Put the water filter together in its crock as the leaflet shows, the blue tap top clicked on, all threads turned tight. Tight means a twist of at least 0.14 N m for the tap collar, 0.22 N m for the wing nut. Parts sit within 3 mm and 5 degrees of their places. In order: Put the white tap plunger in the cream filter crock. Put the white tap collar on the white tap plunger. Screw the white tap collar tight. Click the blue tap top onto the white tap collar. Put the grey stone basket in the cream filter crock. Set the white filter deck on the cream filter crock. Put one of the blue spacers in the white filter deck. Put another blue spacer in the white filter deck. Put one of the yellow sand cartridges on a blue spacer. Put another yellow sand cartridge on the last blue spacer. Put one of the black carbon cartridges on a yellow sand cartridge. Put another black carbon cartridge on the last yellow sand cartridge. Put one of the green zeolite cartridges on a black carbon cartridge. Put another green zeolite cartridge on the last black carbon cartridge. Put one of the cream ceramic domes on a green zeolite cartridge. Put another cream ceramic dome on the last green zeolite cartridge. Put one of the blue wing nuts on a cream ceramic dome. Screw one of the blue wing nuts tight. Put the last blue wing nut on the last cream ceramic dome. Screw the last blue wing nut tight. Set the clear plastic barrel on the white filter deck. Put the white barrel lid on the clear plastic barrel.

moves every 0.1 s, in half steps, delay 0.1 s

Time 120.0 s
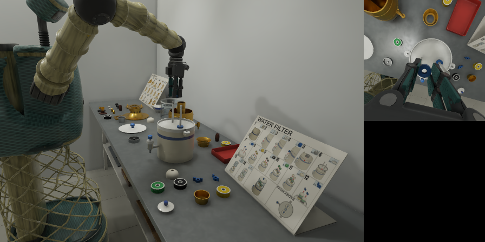C517 R496555541500600500546500411027e439471438

hold
hold
hold
R493506505
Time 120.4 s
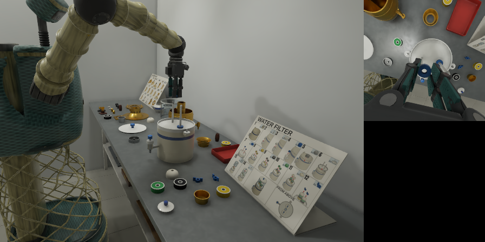C517 R496555541500600500546500411027e439471439

R489514509
R489518509
R491516508
R493516505
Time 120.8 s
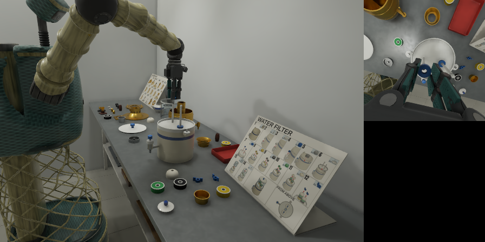C517 R494559543500600500546500411027e440470440

R496520502
R498528499
R501538498e513514500
R500554500e519520503
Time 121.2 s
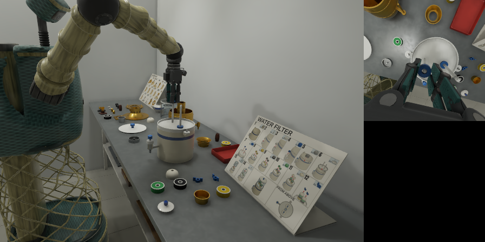C517 R494565543500600500547500412027e441472440

R502568501e523520506
R502574501e525520511
R499574502e525520511
R500560500e519516508
